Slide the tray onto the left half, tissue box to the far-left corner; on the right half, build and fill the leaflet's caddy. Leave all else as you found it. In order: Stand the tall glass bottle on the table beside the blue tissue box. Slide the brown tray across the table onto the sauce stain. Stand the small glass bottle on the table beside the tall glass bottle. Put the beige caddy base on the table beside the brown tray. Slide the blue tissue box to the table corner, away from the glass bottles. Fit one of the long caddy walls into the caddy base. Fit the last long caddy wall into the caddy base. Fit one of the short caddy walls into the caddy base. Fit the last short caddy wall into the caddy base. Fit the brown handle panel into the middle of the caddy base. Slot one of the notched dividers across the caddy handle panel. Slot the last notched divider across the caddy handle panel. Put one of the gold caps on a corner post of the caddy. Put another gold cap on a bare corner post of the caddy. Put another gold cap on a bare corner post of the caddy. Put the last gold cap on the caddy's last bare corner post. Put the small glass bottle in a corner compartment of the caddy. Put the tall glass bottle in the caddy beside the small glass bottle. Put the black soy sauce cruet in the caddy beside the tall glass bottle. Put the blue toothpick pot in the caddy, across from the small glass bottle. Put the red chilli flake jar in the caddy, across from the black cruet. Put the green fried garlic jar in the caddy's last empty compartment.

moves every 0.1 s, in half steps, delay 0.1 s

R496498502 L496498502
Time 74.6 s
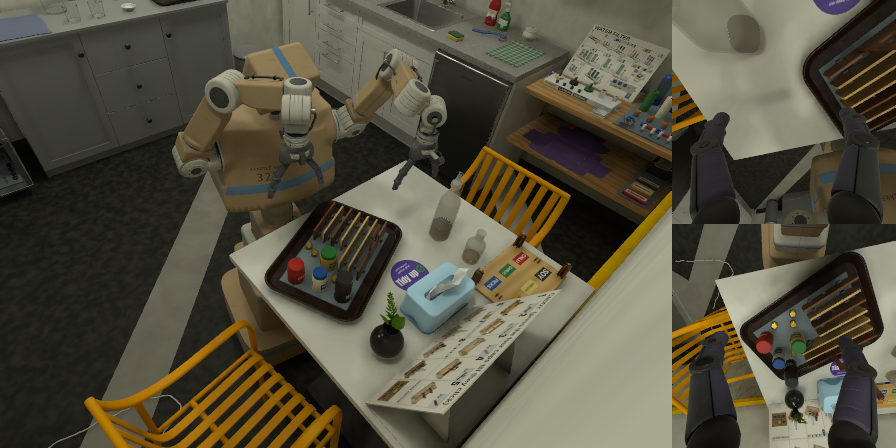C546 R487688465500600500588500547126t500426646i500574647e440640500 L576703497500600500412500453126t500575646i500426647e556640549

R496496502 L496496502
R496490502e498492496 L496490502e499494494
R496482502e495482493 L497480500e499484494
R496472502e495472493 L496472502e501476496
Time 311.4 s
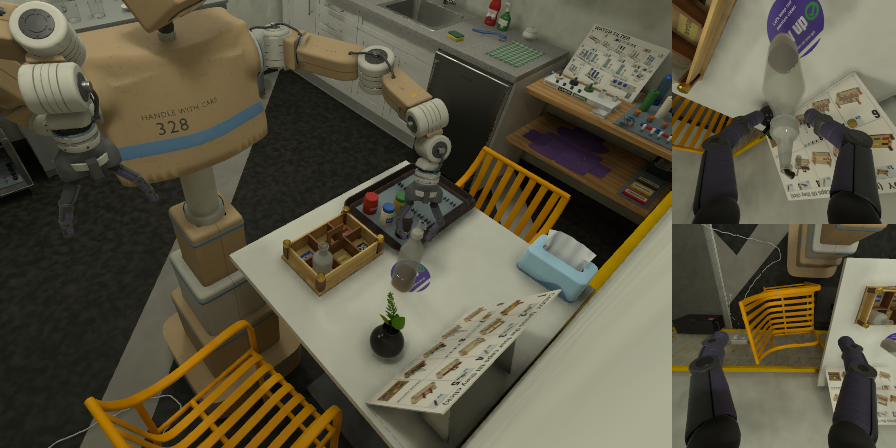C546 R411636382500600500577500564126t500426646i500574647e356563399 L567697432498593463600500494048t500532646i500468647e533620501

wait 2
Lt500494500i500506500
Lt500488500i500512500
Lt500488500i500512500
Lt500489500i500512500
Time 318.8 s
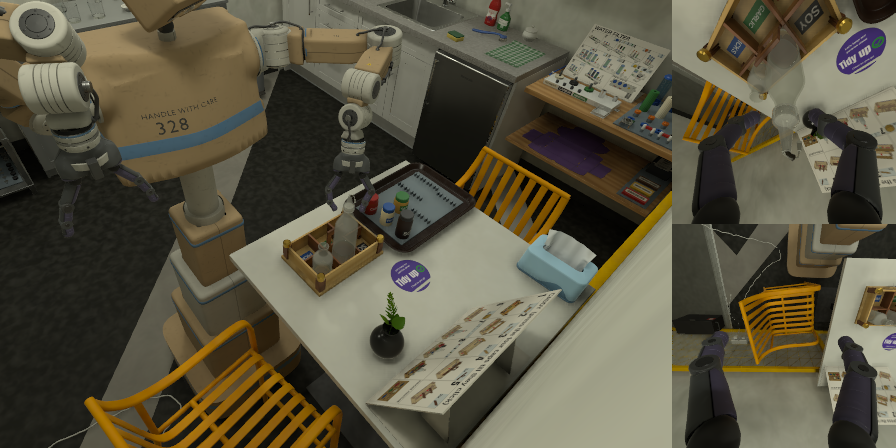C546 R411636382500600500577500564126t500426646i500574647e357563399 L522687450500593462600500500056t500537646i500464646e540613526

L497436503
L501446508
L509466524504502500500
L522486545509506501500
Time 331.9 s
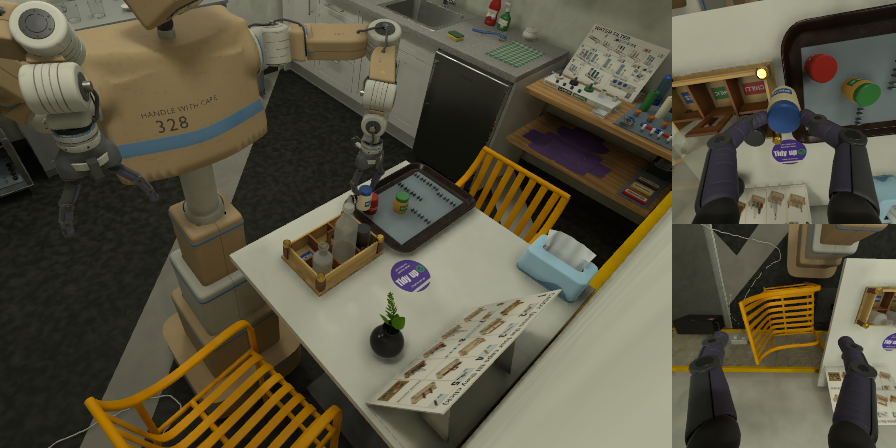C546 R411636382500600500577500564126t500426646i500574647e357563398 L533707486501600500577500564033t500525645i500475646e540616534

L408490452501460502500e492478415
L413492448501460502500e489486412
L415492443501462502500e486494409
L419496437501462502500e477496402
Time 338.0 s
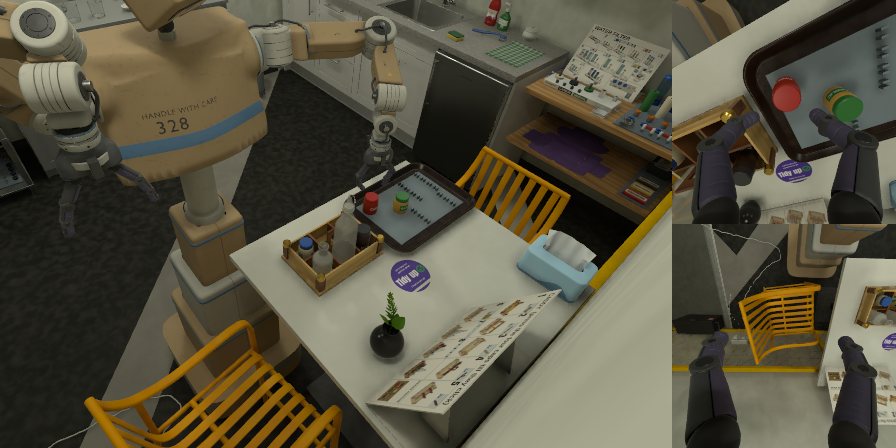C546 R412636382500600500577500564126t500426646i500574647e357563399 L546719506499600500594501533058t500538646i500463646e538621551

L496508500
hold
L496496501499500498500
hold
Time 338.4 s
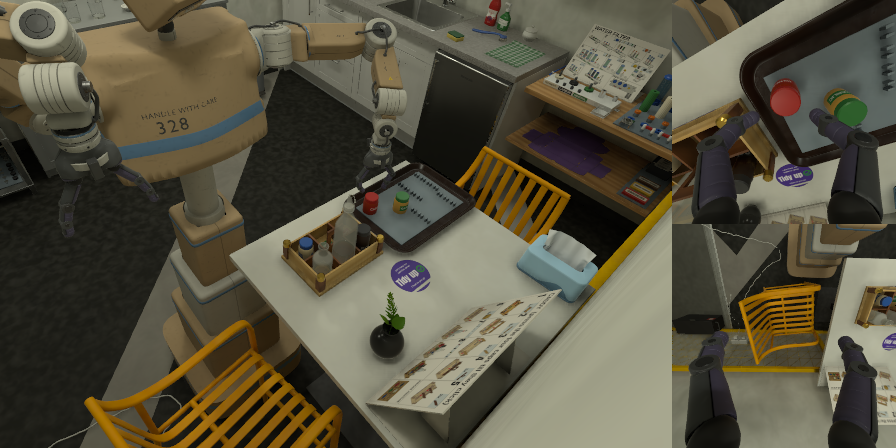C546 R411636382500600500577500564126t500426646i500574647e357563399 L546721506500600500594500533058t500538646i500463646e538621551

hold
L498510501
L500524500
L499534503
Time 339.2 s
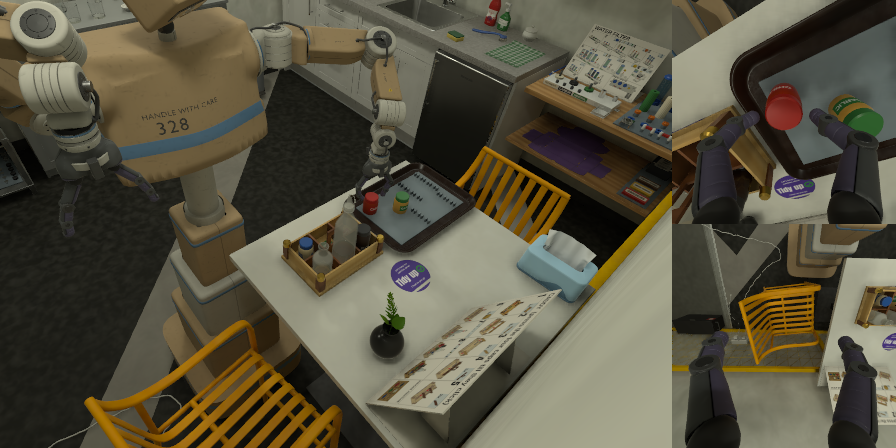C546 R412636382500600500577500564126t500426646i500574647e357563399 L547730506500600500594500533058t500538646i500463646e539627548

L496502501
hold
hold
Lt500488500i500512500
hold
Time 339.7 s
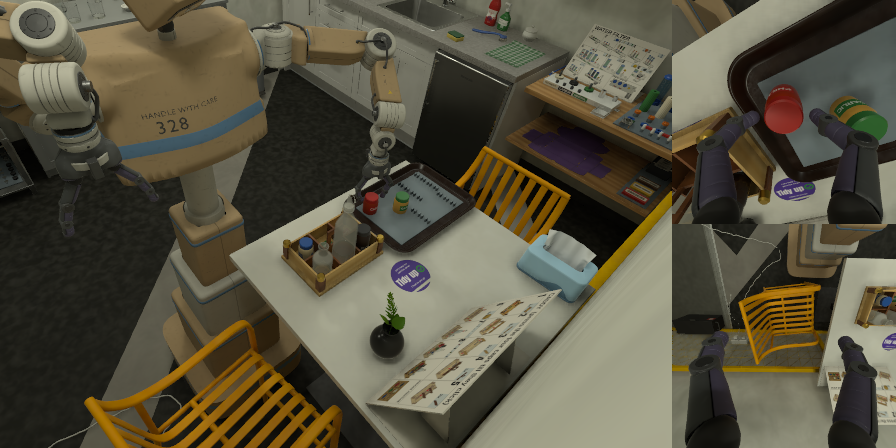C546 R412636382500600500577500564126t500426646i500574647e357563399 L547731506500600500594500533055t500536646i500465646e538627548

Lt500489500
Lt500496499i500508498
Lt500487496i500521494
Lt500479492i500533487
Lt500477492i500533487
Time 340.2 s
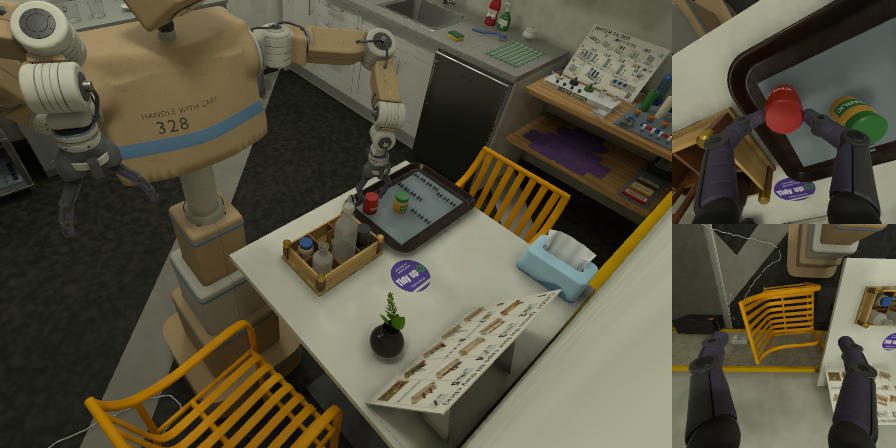C546 R412636382500600500577500564126t500426646i500574647e357563399 L547731506500600500594500533040t500529645i500472646e538627548

Lt500476492i500535486
L497486499
L497470499
L491448495500502500500
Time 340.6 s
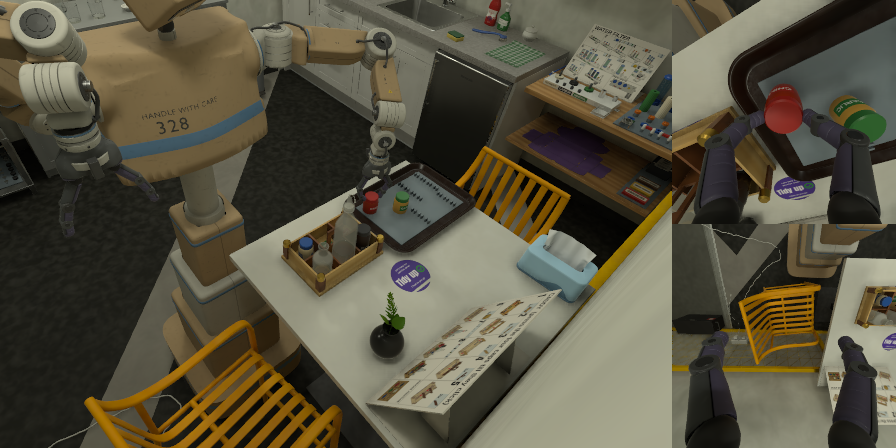C546 R412636382500600500577500564126t500426646i500574647e357563399 L547729506500600500594500533039t500528645i500472646e538626549

L483428485500506500500
L472420466500512500500
L457426446502520499500
L443442430502528499500
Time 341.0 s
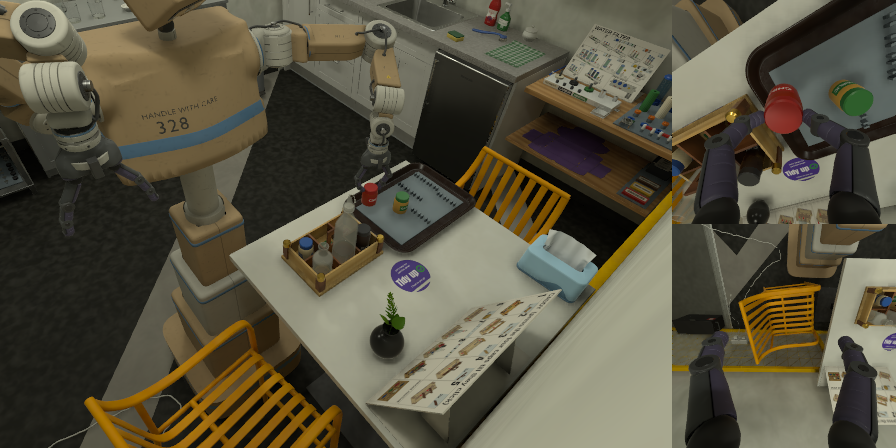C546 R411636382500600500577500564126t500426646i500574647e357563399 L542715500500600499597500525039t500528645i500472646e539621548

L436456420502532499500e512472416
L434470419501532502500
L435486422501530502500
L444504434501524502500
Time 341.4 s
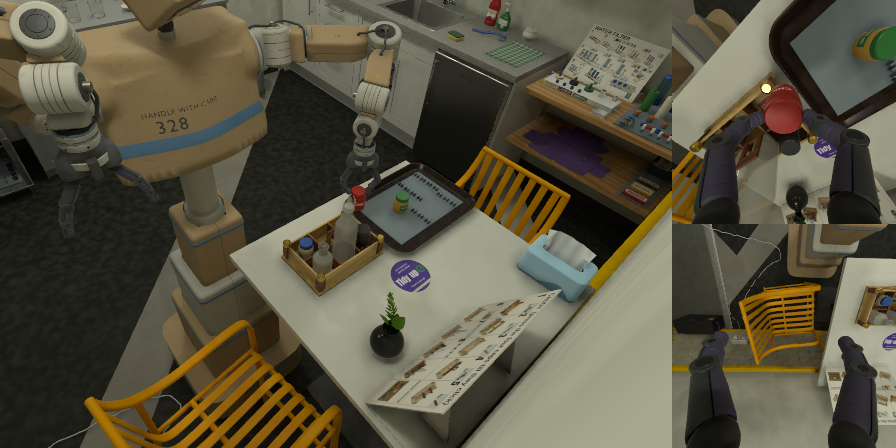C546 R411636382500600500577500564126t500426646i500574647e357563399 L529709484500600500600500503039t500528645i500472646e540617530

L459522451500518500500
L475532473498512501500
L487532490
L497520499
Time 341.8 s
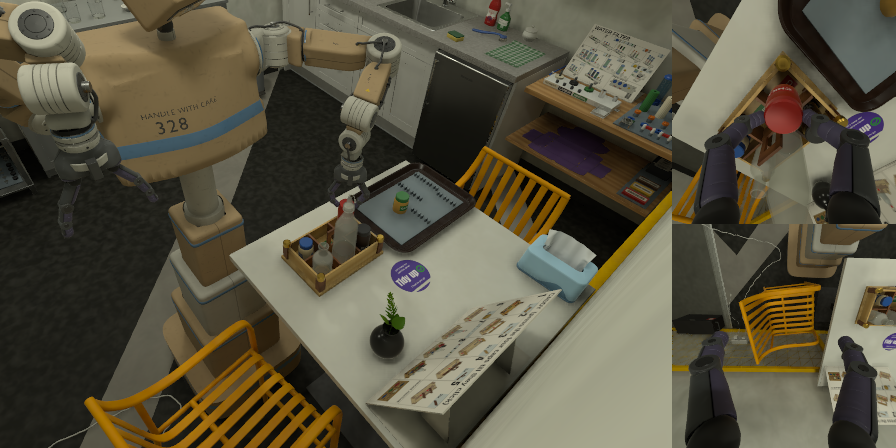C546 R411636382500600500577500564126t500426646i500574647e356563399 L524715476500600500600500494039t500528645i500472646e540621521

L499508503
hold
hold
hold
L498506501
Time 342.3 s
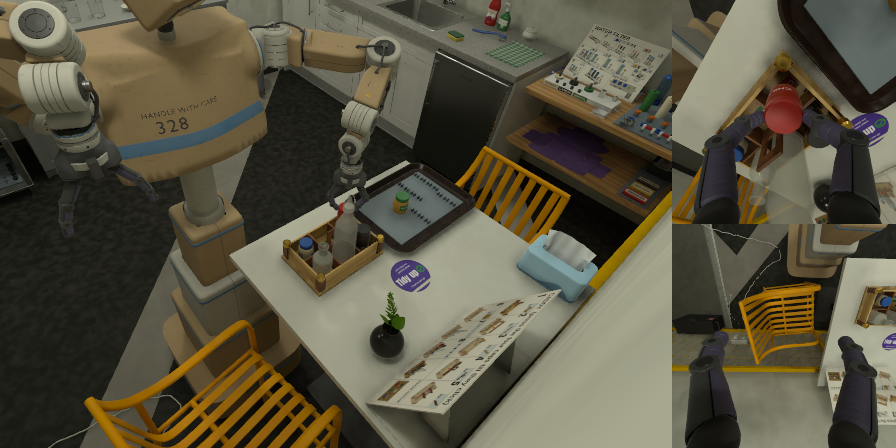C546 R411636382500600500577500564126t500426646i500574647e357563399 L524716476500600500600500494039t500528645i500472646e540622521

L499520498
L499538498
L498548501
L497546503
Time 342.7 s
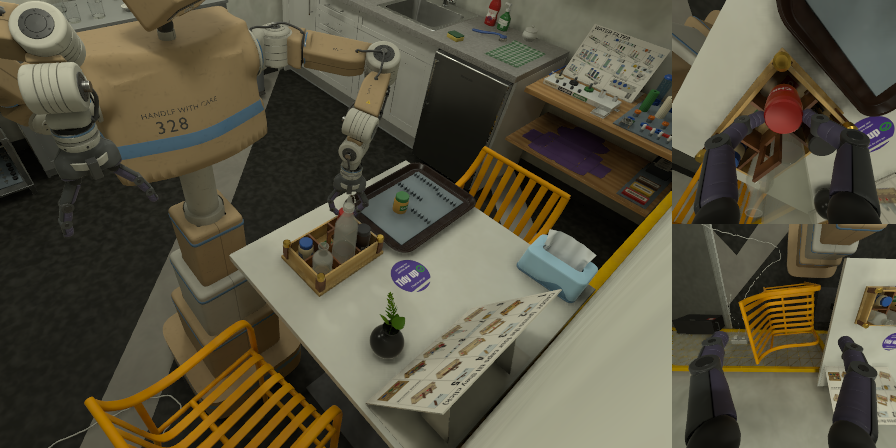C546 R411636382500600500577500564126t500426646i500574647e357563399 L524724476500600500600500494039t500528645i500472646e539626519

L496536501
L498526501
L498518501
L496508501
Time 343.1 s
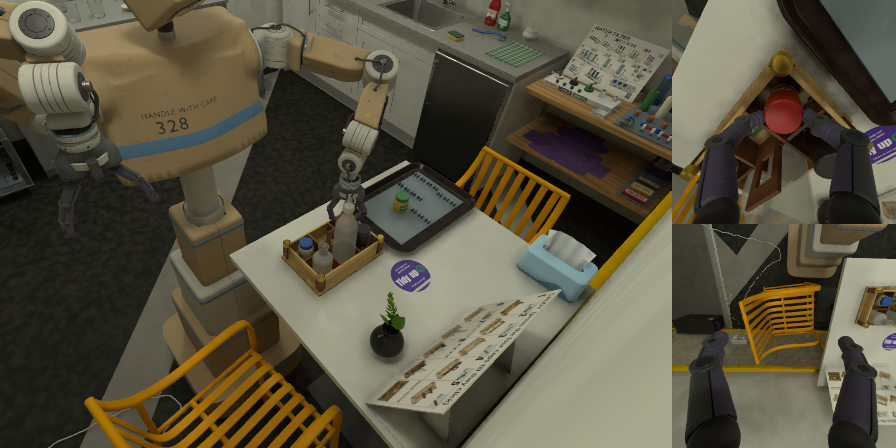C546 R411636382500600500577500564126t500426646i500574647e356563399 L524731476500600500600500494039t500528645i500472646e539630518

L496500501
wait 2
L498500501t500488497i500519495
Lt500501500i500501500
Lt500502500i500498500
Lt500504500i500496500
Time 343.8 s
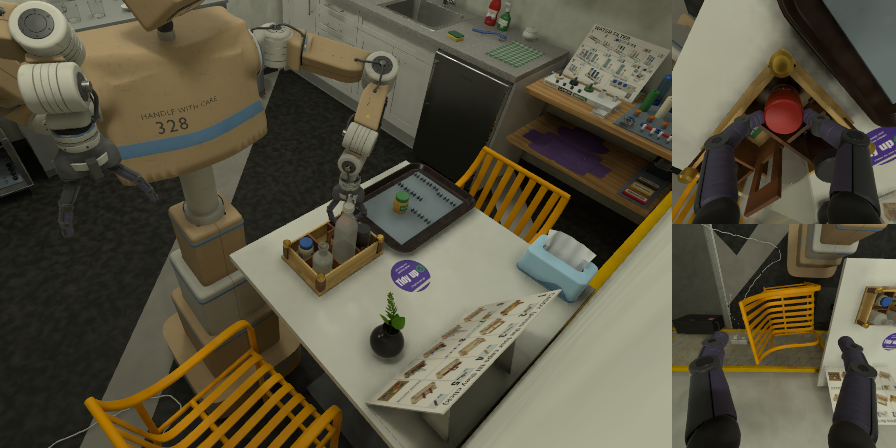C546 R411636382501600500577500564126t500426646i500574647e357563399 L524731476500600500600500494043t500530646i500471646e539631518

Lt500508500i500492500
Lt500508500i500492500
Lt500505500i500494500
Li500498500
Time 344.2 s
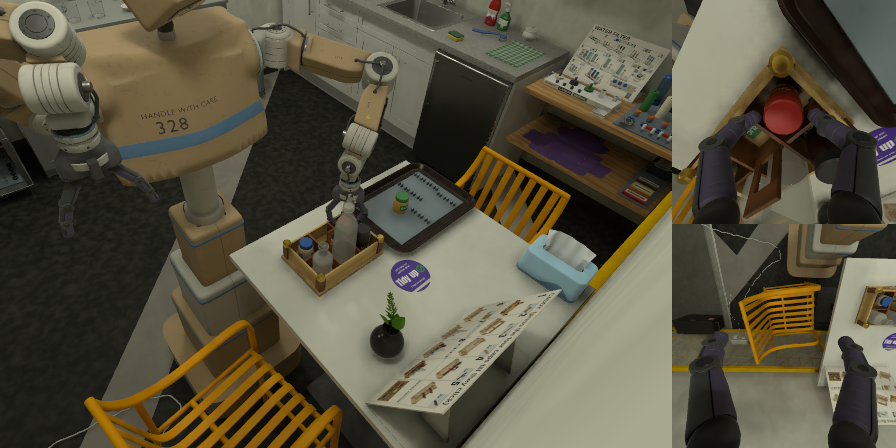C546 R411636382500600500577500564126t500426646i500574647e357563399 L524731476500600500600500494058t500538645i500463646e539631518

L497486503
L499470503e502480499
L501454504e503470503
L510444509500498500500e505464513
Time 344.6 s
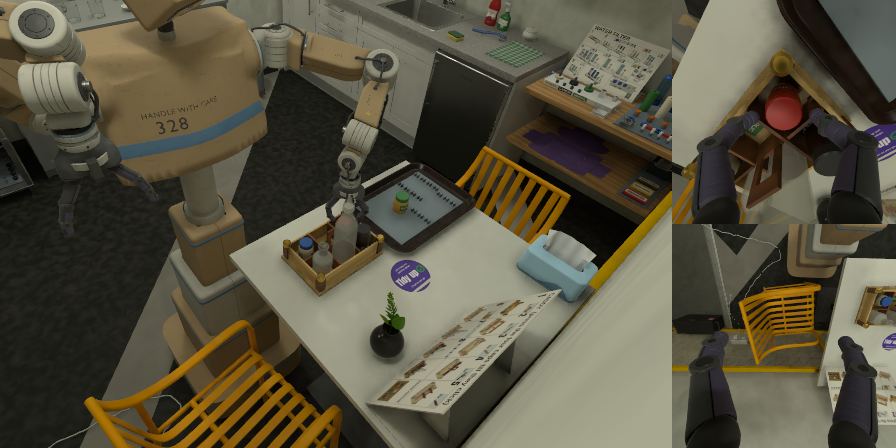C546 R411636382500600500577500564126t500426646i500574647e357563399 L524726476500600500600500494059t500538646i500463646e539627519

L526444522502496499500
L549450537502492499500
L569460550500488500500
L581470558500486500500
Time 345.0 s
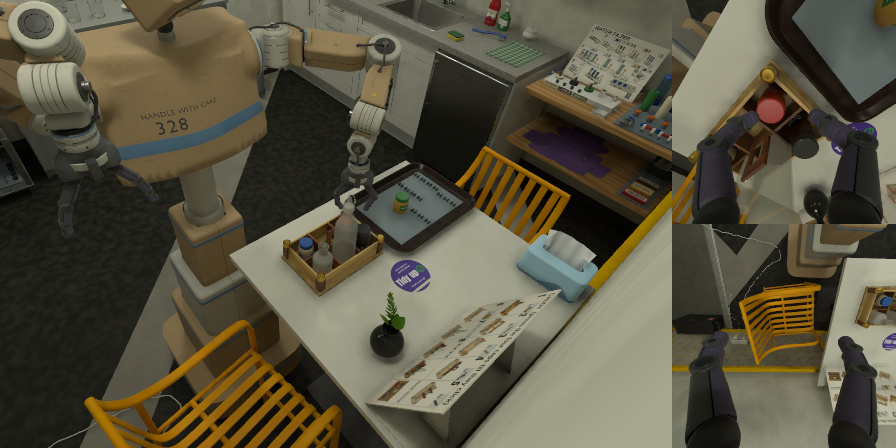C546 R411636382501600500577500564126t500426646i500574647e357563399 L534716483500600500600500500058t500538646i500463646e540621530

L584480560500488500500
L584486560500488500500
L583490558502486499500
L583492558502486499500
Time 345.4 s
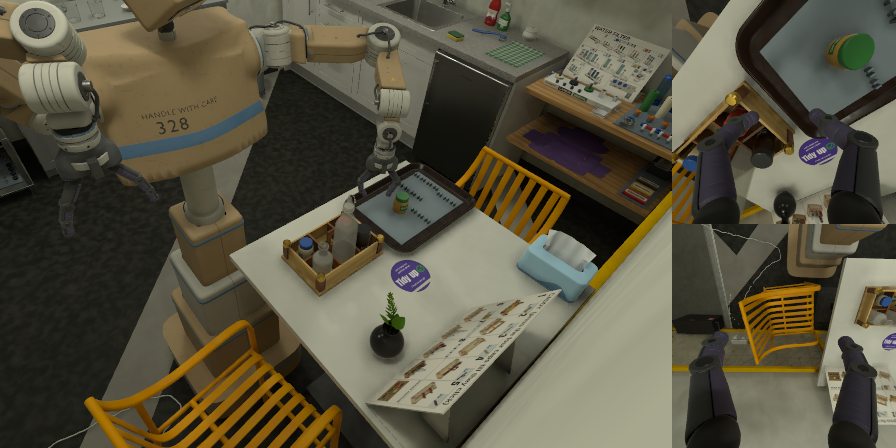C546 R412636382500600500577500564126t500426646i500574647e357563399 L552714495499600500600501509058t500538646i500463646e540620542

L581498558501486497500
L579502559499488498500e496498512
L569510550499490498500
L556518538501492497500
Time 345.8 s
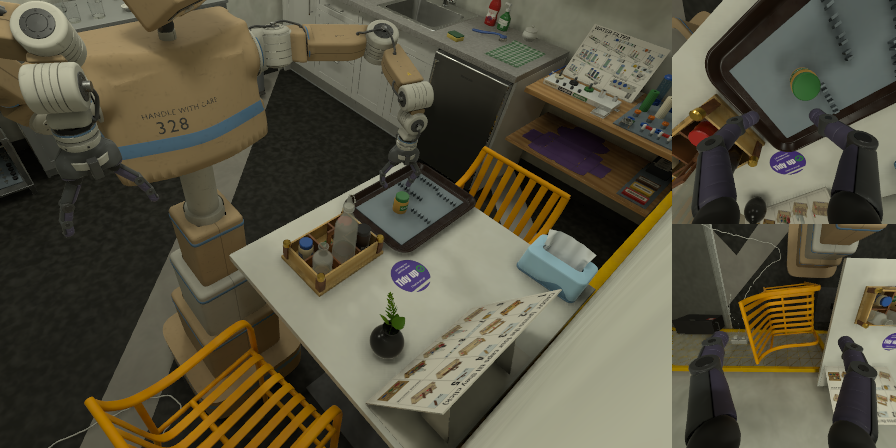C546 R412636382500600500577500564126t500426646i500574647e357563399 L568715507499600499598501518058t500538646i500463646e539620545

L533524524501494497500
L513524510
L499518503
L496508500
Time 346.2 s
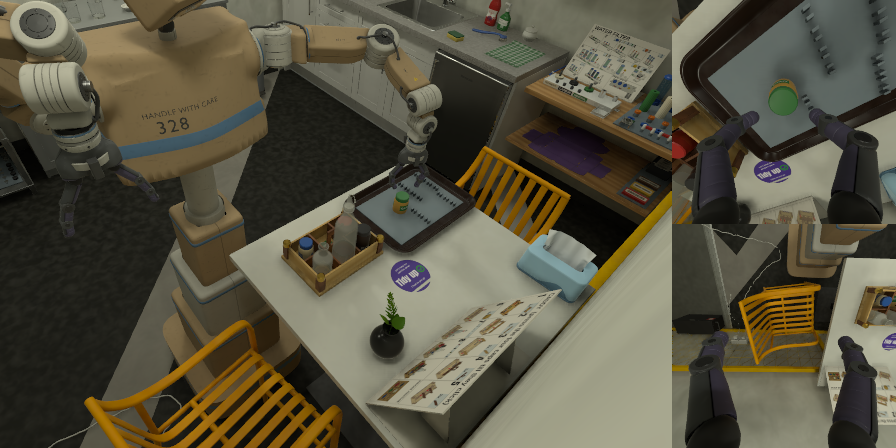C546 R412636382500600500577500564126t500426646i500574647e356563399 L573720510500600500598500520058t500538646i500463646e540623543

hold
hold
hold
L496510500
L494524500
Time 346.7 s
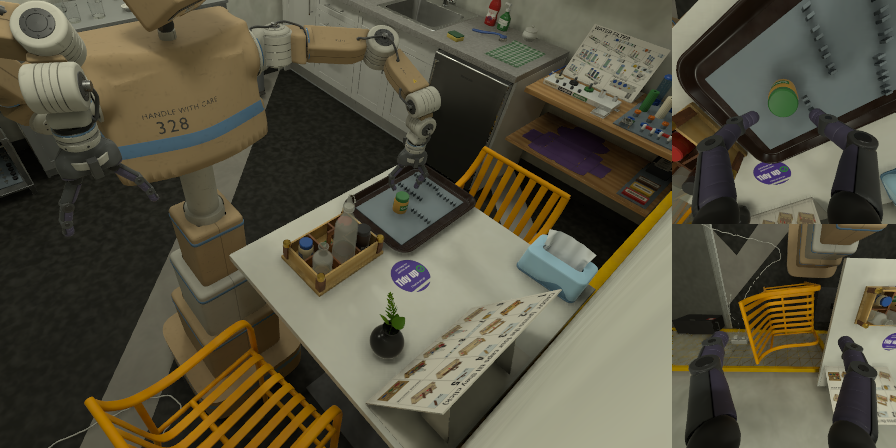C546 R412636382500600500577500564126t500426646i500574647e357563399 L573721510500600500598500520058t500538646i500463646e540624543

L494534500
L496536501
L496532501
L496524501
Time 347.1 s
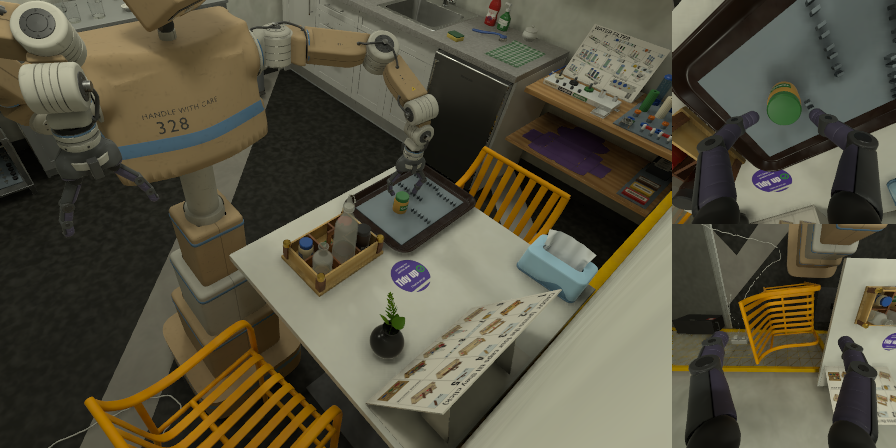C546 R412636382500600500577500564126t500426646i500574647e357563399 L573728510500600500598500520058t500538646i500463646e540628541

L496510500
hold
hold
hold
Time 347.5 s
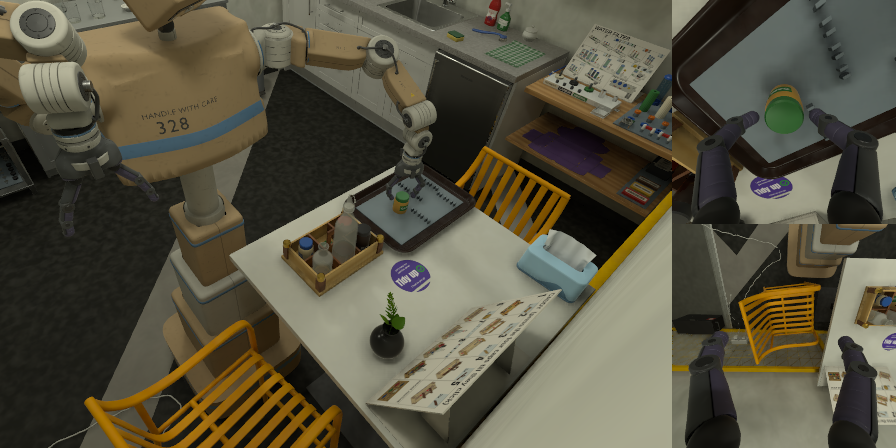C546 R412636382500600500577500564126t500426646i500574647e357563399 L573731510500600500598500520058t500538646i500463646e540629540

Lt500494500i500506500
Lt500488500i500512500
Li500512500
Lt500497500i500505500
Lt500491498i500515496
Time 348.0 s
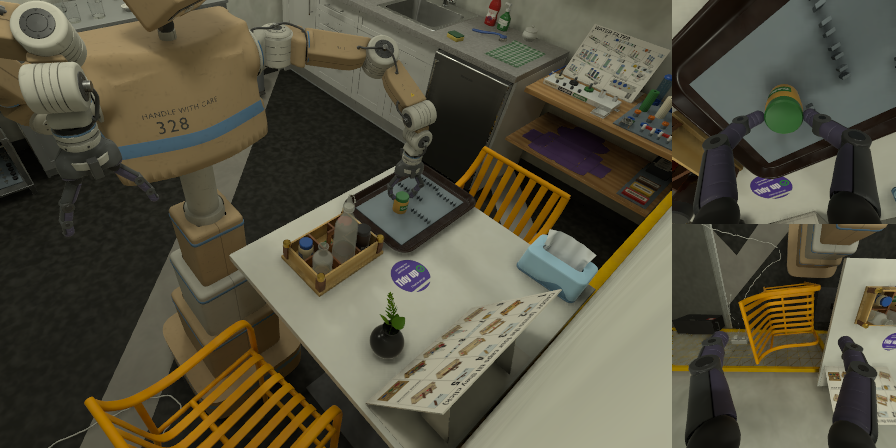C546 R412636382500600500577500564126t500426646i500574647e357563399 L573731510500600500598500520042t500529646i500471647e540629540

Lt500482494i500528490
Lt500477492i500533486
Li500532487
L498494501t500475491i500534486
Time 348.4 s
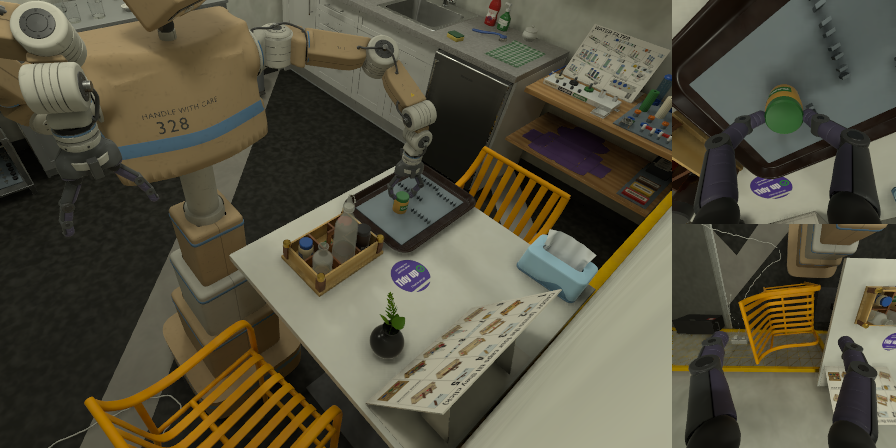C546 R412636382500600500577500564126t500426646i500574647e357563399 L573731510500600500598500520039t500528645i500473646e540629540

L496478500
L491458499
L474440495
L452432493
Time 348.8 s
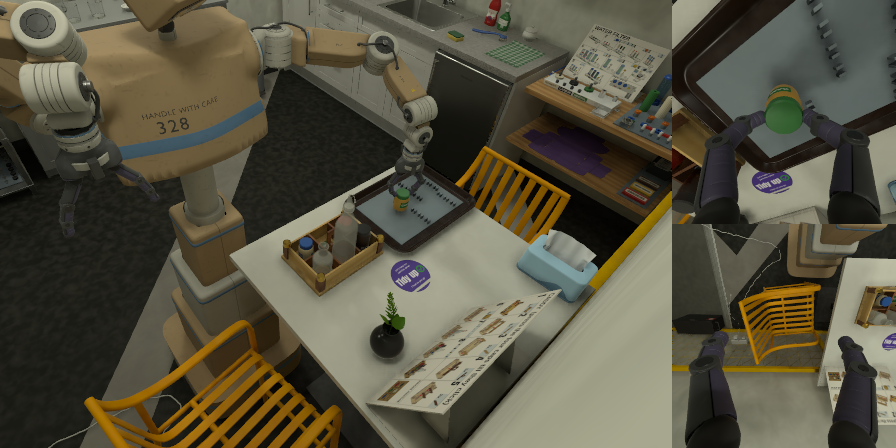C546 R412636382500600500577500564126t500426646i500574647e356563399 L571724509500600500598500520038t500528645i500473646e539625544

L425438484
L405448477
Re507500502 L394458466e500482504
L393466458
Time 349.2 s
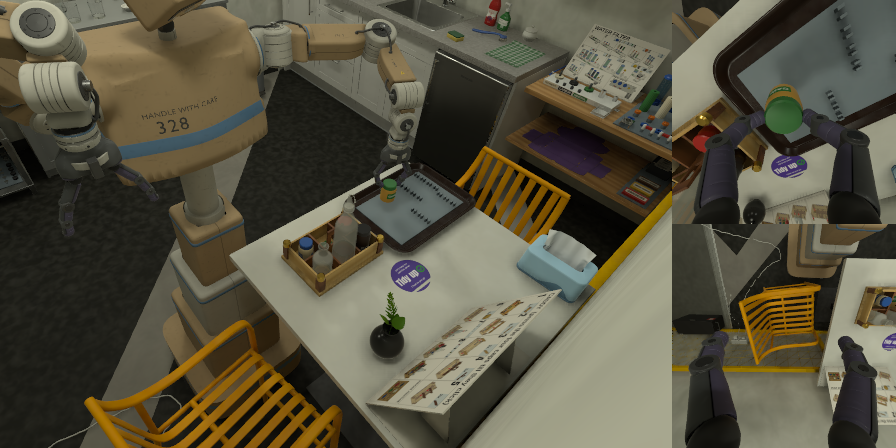C546 R411636382500600500577500564126t500426646i500574647e357563399 L554714504501600499598499520038t500528645i500473646e538621550

L395474451
L397480446
L400484436
L406486430e510486410
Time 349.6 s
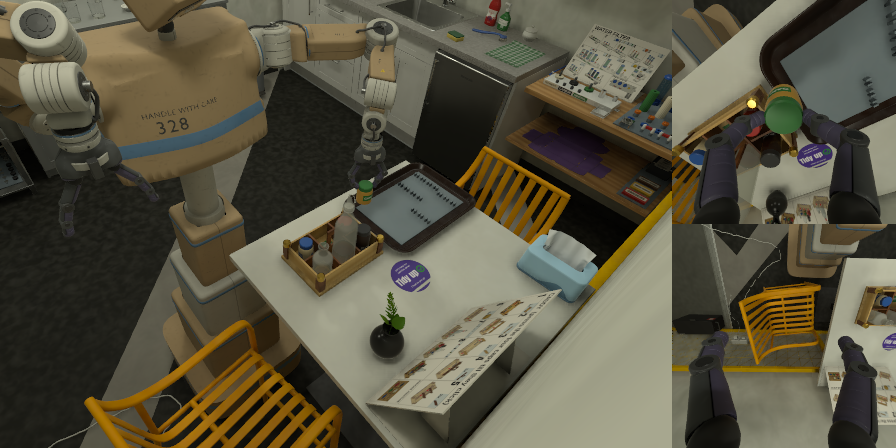C546 R412636382500600500577500564126t500426646i500574647e357563399 L534710493501600500598499520038t500528645i500473646e540619541

L411488421e503480392
L415490415e494474382
L425498413e484488382
L434504414e476500389
